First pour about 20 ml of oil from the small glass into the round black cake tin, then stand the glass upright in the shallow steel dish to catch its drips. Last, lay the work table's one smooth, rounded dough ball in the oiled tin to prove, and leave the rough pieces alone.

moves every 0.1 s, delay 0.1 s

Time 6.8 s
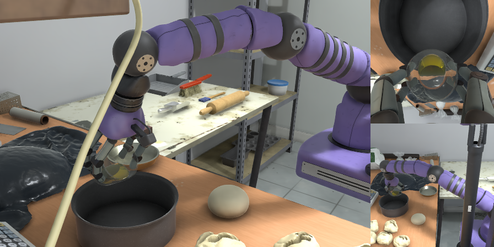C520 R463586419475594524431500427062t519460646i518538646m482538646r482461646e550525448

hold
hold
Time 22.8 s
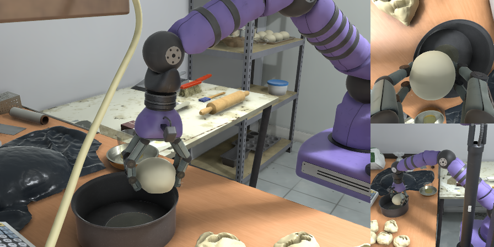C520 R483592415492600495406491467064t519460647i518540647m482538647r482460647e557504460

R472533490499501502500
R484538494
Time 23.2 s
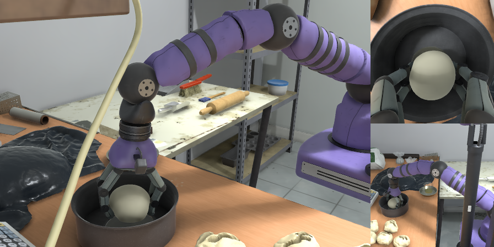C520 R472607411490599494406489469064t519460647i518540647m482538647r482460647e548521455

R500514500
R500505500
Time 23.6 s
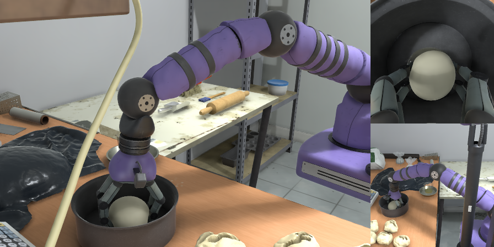C520 R472612411490599494406489469064t519460647i518540647m482538647r482461646e547525454

hold
hold
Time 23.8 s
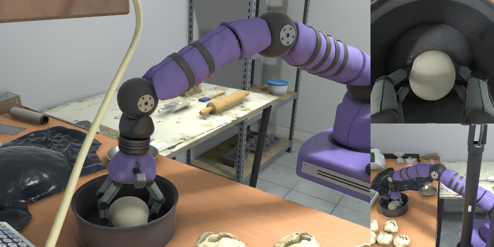C520 R472612411490599494406489469064t519460647i518540647m482538647r482461646e547525454

R500503500t500501500i500498500m500498500
Rt500498500i500502500m500503500r500498501
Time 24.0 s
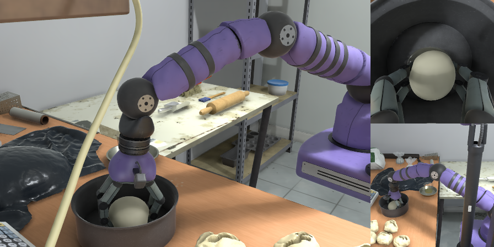C520 R472612411490599495406489469064t519460647i518540647m482538647r482461646e547525454

Rt500492500i500508500m500510500r500492501
Rt500489500i500511500m500513500r500488501
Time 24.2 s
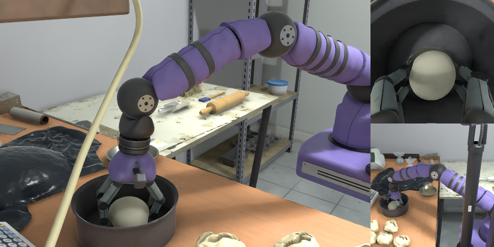C520 R472612411490599495406489469069t519457647i518543647m482541647r482460646e547525454

Ri500510499m500512499r500487500
Ri500508499m500507499r500485500
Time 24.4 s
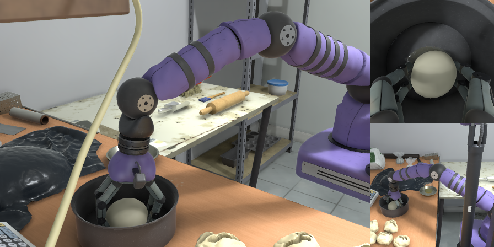C520 R471612410490599494406488469084t519450647i518549647m482549647r482458646e546525454

Ri500504500r500484500
Ri500501500r500484500
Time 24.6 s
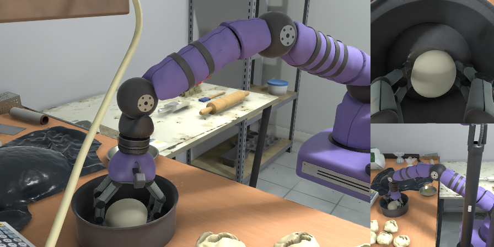C520 R471612410490599494406488469088t519449647i518553647m482552646r482454646e547525454

Ri500499500r500485500
Rr500487499
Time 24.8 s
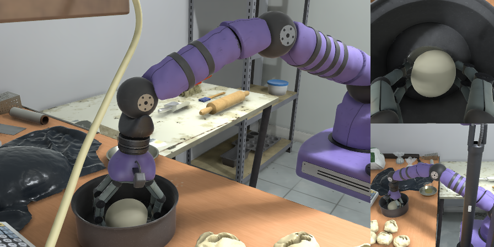C520 R471612410490599494406488469088t519448647i518553647m482552646r482449647e547525454

R501503501t500498500i500501500m500502500r500487499
R501493501t500492500i500507500m500507500r500482498
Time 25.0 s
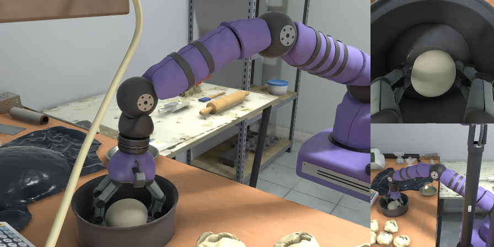C520 R472612411490599495406489469088t519448647i518553647m482552646r482444646e546525454

R501479500t500491500i500508500m500508500r500483498
R501461500r500497500
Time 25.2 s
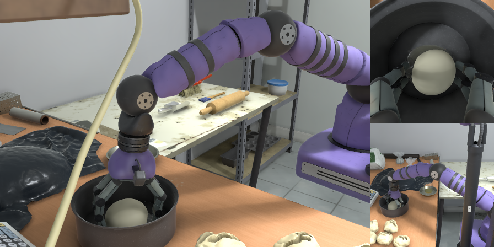C520 R472609411490599494406489469096t519444647i518556647m482556646r482434646e547524454

R502451501m500503500r500506501
R508451504r500509502
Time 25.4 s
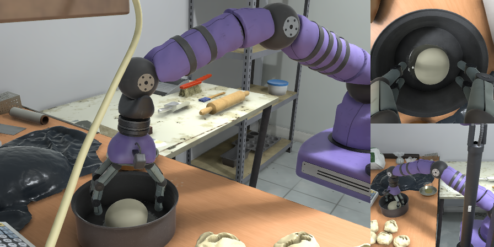C520 R472597411489599494406488469104t519440647i518560647m482560646r482433645e549518456

R515457508r500507501
R518470510
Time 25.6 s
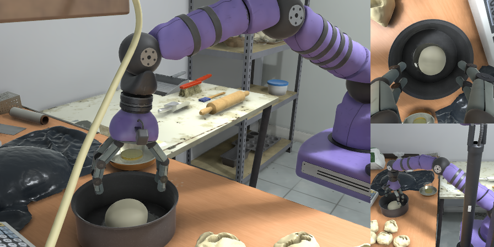C520 R474589412489599494406488469105t519439647i518560647m482560646r482437646e551515457

R516483509
R510494505
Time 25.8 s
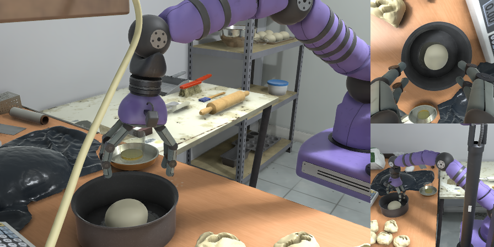C520 R479583414489599494406488469105t519439647i518560647m482560646r482439646e556506460

hold
R500500500
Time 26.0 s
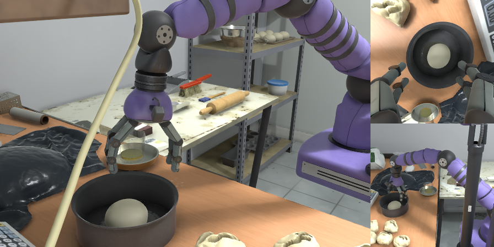C520 R480583415489599494406488469105t519439647i518560647m482560646r482439646e557504460

hold
hold
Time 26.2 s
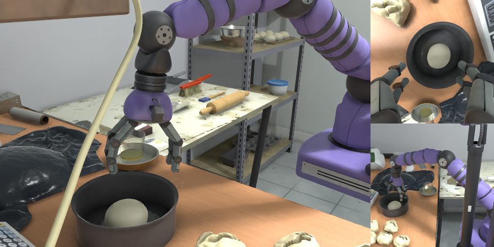C520 R480583415489599494406488469105t519439647i518560647m482560646r482439646e556505460

hold
hold
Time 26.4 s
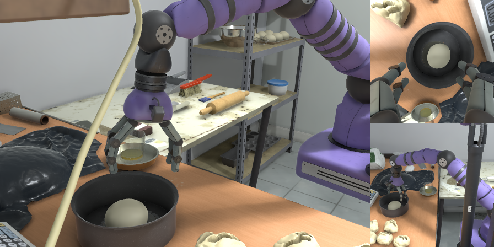C520 R480583415490599494406488469105t519439647i518560647m482560646r482439646e556505460

hold
hold
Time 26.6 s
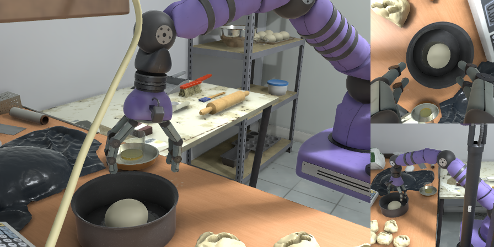C520 R480583415490599494406488469105t519439647i518560647m482560646r482439646e556505460

hold
hold
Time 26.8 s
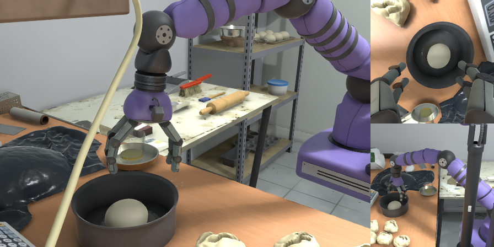C520 R480583415490599494406488469105t519439647i518560647m482560646r482439646e556505460

R500500500
hold
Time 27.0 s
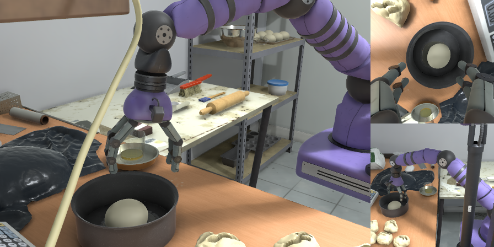C520 R480583415490599494406488469105t519439647i518560647m482560646r482439646e556505460

hold
hold
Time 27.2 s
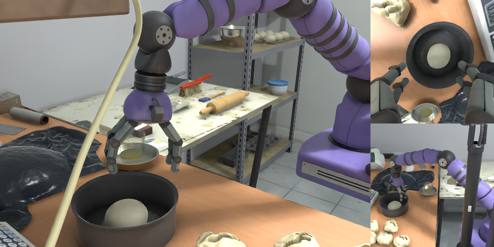C520 R479583415490599494406488469105t519439647i518560647m482560646r482439646e556505460

hold
hold
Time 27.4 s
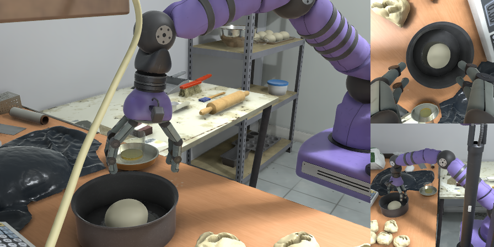C520 R479583415490599494406488469105t519439647i518560647m482560646r482439646e556505460

hold
hold
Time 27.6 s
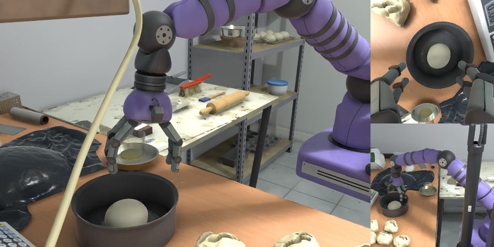C520 R479583415490599494406488469105t519439647i518560647m482560646r482439646e556505460

done
